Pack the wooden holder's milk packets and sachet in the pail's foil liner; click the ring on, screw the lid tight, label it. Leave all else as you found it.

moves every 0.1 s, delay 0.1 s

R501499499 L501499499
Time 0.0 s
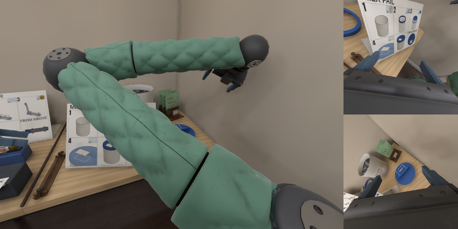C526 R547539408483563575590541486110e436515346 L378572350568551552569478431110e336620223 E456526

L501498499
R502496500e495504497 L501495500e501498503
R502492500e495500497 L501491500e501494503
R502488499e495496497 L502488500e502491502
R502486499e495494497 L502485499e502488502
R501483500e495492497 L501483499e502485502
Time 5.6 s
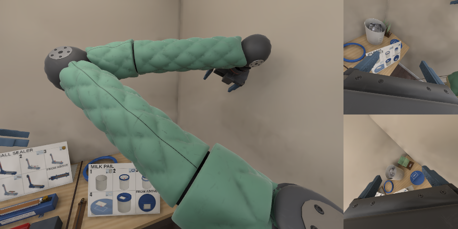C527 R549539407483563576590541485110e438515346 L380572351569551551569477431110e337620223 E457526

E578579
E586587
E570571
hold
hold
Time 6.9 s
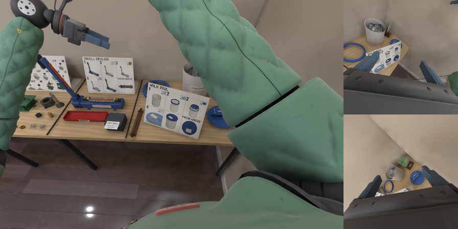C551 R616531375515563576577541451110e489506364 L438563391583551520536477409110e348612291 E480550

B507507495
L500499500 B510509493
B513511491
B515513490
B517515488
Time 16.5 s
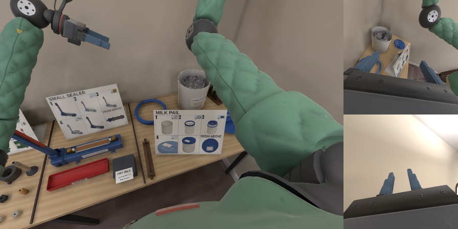C551 R607427439577441477461484410036e527556385 L438564390583551520536477409110e348612290 E480550

R482539512499513475500
R480541508500512475500
R478543505501512474500
R475544502502511473500
R473544499503510473500
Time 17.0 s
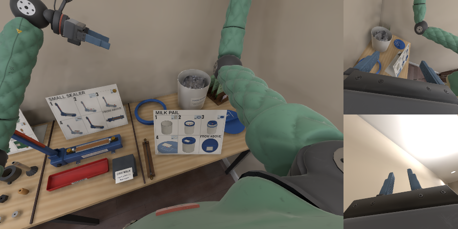C551 R596449446537414464439507421036e559587383 L438563390583552520536477409110e347612290 E480550

R472543497503509474500
R472540496503507476500
R475534496503506480500
R479527495502504484500
R485518496502503488500
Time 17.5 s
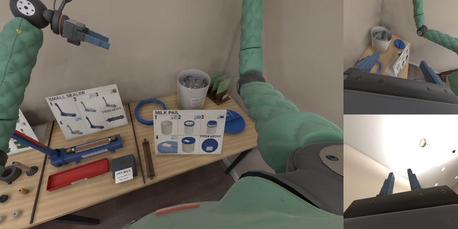C551 R583470445495409458438536430036e586602374 L437563390583552520536477409110e346612289 E480550

R489511496502502492500
R494505497501501496500
hold
hold
hold
hold
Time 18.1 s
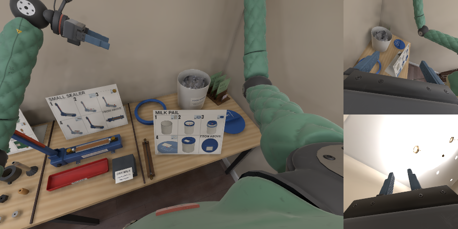C551 R580475445485411457441543432036e593604371 L437564391583551520536477409110e347612290 E480550

hold
R498496496
R497496496
hold
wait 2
R495504497500501497500
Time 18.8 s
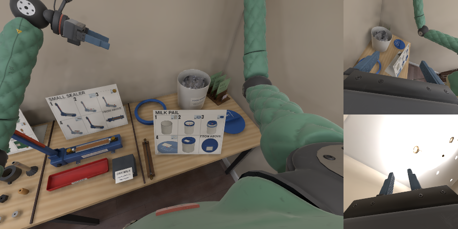C551 R579475445485411457441543432036e593604371 L437563391583551520536477409110e347612290 E480550

R490511496501502493500
R485520496502503488500
R480527496502503484500
R475537495502504480500
R470544495503504476500
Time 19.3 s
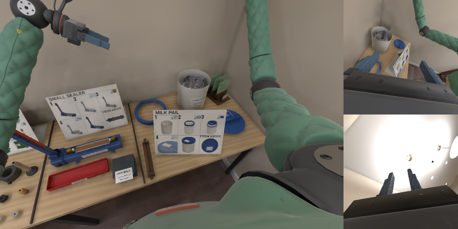C551 R572485444466417456448556435036e601606367 L438563391583551520536477409110e347612290 E480550

R468550496503505474500e526497489
R469552497503505473500
R470554498503505473500
R472555500503505474500
R474557502503506473500
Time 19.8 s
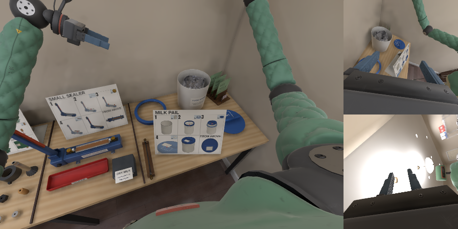C551 R555514444428445458475578442036e619605359 L437563391583551520536477409110e346612290 E480550

R477558504503506473500
R481559506503506473500
R484558509502507474500
R487559511502508474500
R491559513502508474500
